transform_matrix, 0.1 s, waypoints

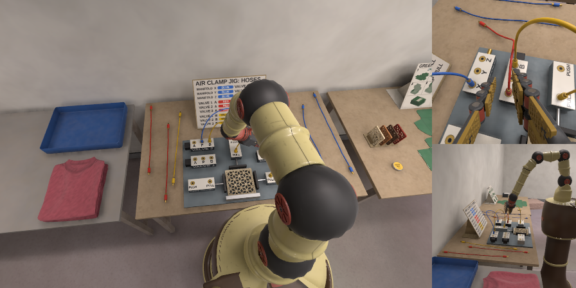R 515 -216 186, 6 -68 -73, -100 -8 0, 28. Base. Camera 39 173 1108, 49 -15 -86, -29 -96 0
matrix: 0.061 -0.997 0.055 0.515 -0.726 -0.083 -0.683 -0.216 0.685 0.002 -0.728 0.186; gripper: 0.028
base: 0.000 0.000 0.000

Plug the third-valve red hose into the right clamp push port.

matrix: -0.251 -0.952 -0.175 0.558 -0.783 0.306 -0.542 -0.264 0.569 0.001 -0.822 0.191
